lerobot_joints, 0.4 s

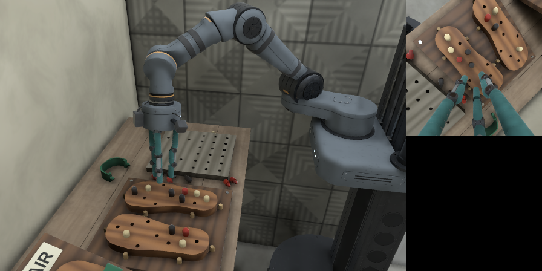R joints 18 -49 39 79 -3 66 4, 575 248 73, -1 24 -97, -2 97 24, 35. Torso joints 694. Camera 340 926 648, 15 -83 -54, -98 -17 0
{"j1.pos": 17.9, "j2.pos": -49.3, "j3.pos": 39.3, "j4.pos": 78.5, "j5.pos": -3.2, "j6.pos": 65.8, "j7.pos": 4.5, "grip.pos": 27, "t1.pos": 693.9}

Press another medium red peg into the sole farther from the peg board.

{"j1.pos": 25.4, "j2.pos": -39.0, "j3.pos": 50.1, "j4.pos": 68.1, "j5.pos": 8.2, "j6.pos": 75.7, "j7.pos": -32.4, "grip.pos": 27, "t1.pos": 693.9}
